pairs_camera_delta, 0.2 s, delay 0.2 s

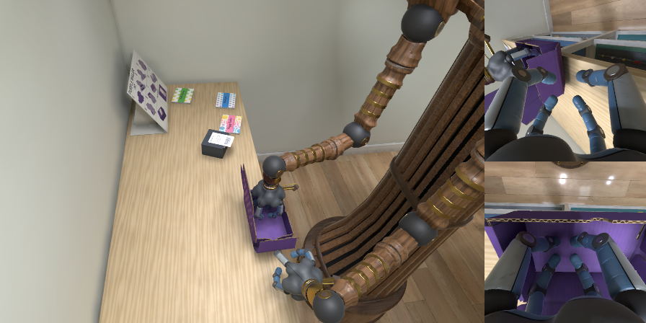R 97 211 1295, -6 68 73, -57 58 -59, 34, tips 0 -27 178, 27 0 179, 0 27 179, -27 0 179. L 155 355 1061, -24 -8 97, 66 72 23, 57, tips 0 41 176, 36 0 175, 0 -36 176, -36 0 175. Base. Camera 1107, 5 -68 -73

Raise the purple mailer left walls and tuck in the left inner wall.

R: position x=+1 y=+6 z=+8 rotation rx=+0.0 ry=-0.3 rz=+0.4 grip=+6 thumb thumb_x=+0 thumb_y=-5 thumb_z=+2 index index_x=+9 index_y=+2 index_z=+4 middle middle_x=+0 middle_y=+0 middle_z=+0 ring ring_x=+0 ring_y=+0 ring_z=+0 | L: position x=-2 y=+0 z=+3 grip=+16 thumb thumb_x=+0 thumb_y=+5 thumb_z=+2 index index_x=+11 index_y=+0 index_z=+4 middle middle_x=+0 middle_y=-11 middle_z=+4 ring ring_x=-10 ring_y=+0 ring_z=+4 | base forward=+0 left=+0 turn_left=+0.0
